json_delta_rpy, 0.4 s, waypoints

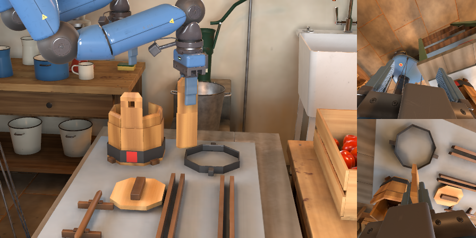R 534 -300 194, 0 -1 -100, -12 -99 1, 13. L 545 157 203, 0 0 -100, 34 -94 0, 94. Base. Camera -122 -1425 603, 46 82 -34, 88 -48 1

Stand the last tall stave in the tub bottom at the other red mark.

{"right": {"position": {"x": 11.6, "y": 155.5, "z": 0.4}, "rotation": {"roll": 0.5, "pitch": -0.1, "yaw": -23.1}, "grip": 0.00}, "left": {"position": {"x": 0.1, "y": 0.1, "z": -0.1}}}
